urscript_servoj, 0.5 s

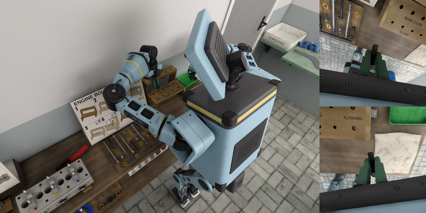R joints 105 48 -80 121 93 -98 54, 401 -200 195, 0 0 -100, 31 -95 0, 10. L joints 113 29 -82 97 114 -102 83, 417 99 260, -30 -7 -95, 19 -98 1, 10. Torso joints 474. Base. Camera -188 598 1002, 48 -43 -76, -61 -79 7
servoj([1.8273, 0.8443, -1.3889, 2.1093, 1.6236, -1.7102, 0.9502]) # right
rq_move(231) # right
servoj([1.9785, 0.4990, -1.4293, 1.6883, 1.9981, -1.7822, 1.4568]) # left
rq_move(231) # left
set_torso([0.474])
set_base([0.000, 0.000, 0.0000])

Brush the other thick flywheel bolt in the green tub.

servoj([1.8280, 0.8435, -1.3886, 2.1104, 1.6244, -1.7111, 0.9522]) # right
rq_move(255) # right
servoj([1.9786, 0.5006, -1.4287, 1.6902, 1.9989, -1.7823, 1.4571]) # left
rq_move(255) # left
set_base([-0.002, 0.083, 0.0266])
